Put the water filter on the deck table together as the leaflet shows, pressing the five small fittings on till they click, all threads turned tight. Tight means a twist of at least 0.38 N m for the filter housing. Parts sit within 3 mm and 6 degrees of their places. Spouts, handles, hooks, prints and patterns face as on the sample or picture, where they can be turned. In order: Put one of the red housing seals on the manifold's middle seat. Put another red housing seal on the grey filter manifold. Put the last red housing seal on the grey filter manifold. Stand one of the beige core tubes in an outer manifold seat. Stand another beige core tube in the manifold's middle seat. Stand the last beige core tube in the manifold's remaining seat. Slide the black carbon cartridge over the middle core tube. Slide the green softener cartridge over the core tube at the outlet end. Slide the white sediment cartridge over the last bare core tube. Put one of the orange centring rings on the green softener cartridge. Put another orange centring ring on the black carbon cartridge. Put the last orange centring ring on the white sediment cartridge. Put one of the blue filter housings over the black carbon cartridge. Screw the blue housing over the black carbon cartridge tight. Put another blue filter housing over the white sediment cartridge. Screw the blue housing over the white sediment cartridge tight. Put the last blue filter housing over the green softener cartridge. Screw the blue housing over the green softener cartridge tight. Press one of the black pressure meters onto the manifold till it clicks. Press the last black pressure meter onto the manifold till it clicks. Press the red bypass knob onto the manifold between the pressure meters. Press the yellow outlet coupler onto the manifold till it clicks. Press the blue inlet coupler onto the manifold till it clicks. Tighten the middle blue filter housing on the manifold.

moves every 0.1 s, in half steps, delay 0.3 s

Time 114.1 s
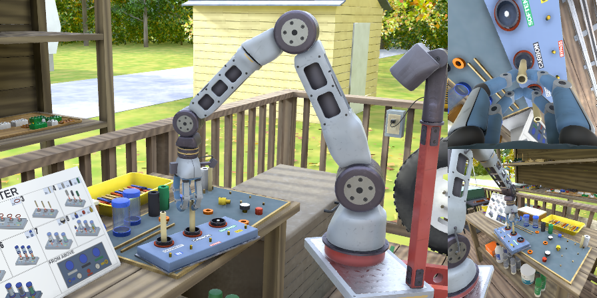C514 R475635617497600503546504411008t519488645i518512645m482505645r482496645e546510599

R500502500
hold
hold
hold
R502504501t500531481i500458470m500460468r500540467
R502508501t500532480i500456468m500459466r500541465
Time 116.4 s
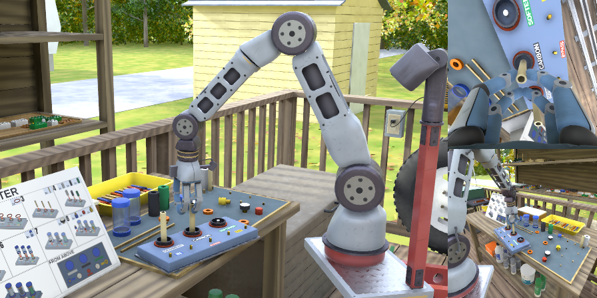C514 R475637617498600503546504411010t519487646i518513645m482506646r482495646e544510599

Rt500496500i500504500m500504500r500496500
Rt500491501i500509501m500511500r500489500
R500500500t500489502i500511502m500512501r500487501
Rt500494501i500507502m500510501r500489501
R500494500t500500501i500502501
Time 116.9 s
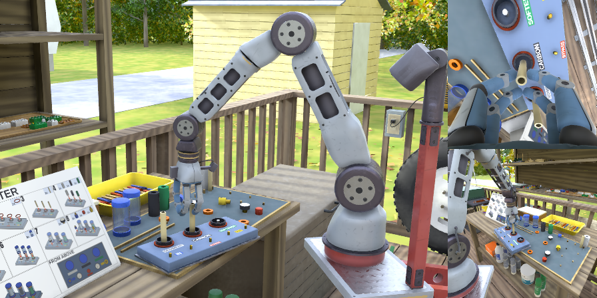C514 R475638617497600503546504411014t519485645i518515645m482508645r482493646e544510599

R500476500t500503500i500498500
R501456502500504500500t500501500i500499500m500503500r500496500
R504446522498524499500m500503500r500497500
R506450544498546501500
R506472562498562501500t500499500
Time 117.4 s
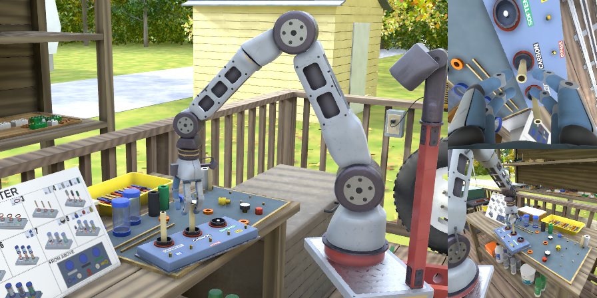C514 R475636617497600503546504411030t519477647i518524647m482520646r482480647e546510599

R508494569498570501500
R509506574498574499500
R511504572498574499500
R509504572498574501500
R509504572498574501500
